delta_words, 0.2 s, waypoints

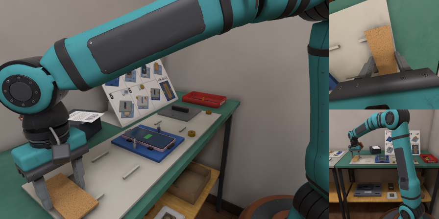R -210 291 297, 0 100 0, -59 0 -81, 57. Camera 321, 0 36 93, 100 1 0

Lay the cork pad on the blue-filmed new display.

R right 4 up 23 away 6 close 3
